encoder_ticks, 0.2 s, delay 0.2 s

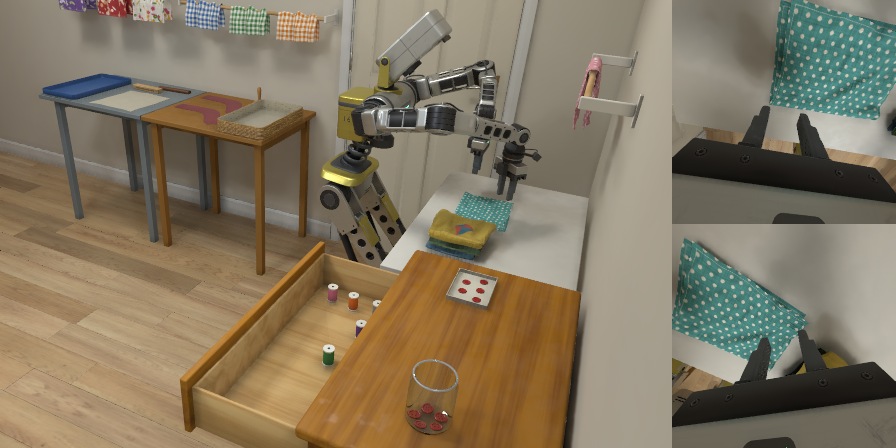R joints 107 21 -116 74 -69 76 -1, 528 -119 879, -1 0 -100, 75 -66 0, 39. L joints 111 23 -112 107 -74 72 -102, 393 54 882, 1 0 -100, 0 -100 0, 39. Torso joints 322. Base. Camera 714 -1946 1644, -35 81 -46, 90 42 5
3263,2289,730,2895,1265,2917,2031,39,3316,2307,777,3263,1201,2870,888,39,322,0,0,2048

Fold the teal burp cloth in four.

3251,2232,725,2842,1283,2922,2169,42,3306,2259,784,3251,1193,2861,927,42,322,0,0,2048
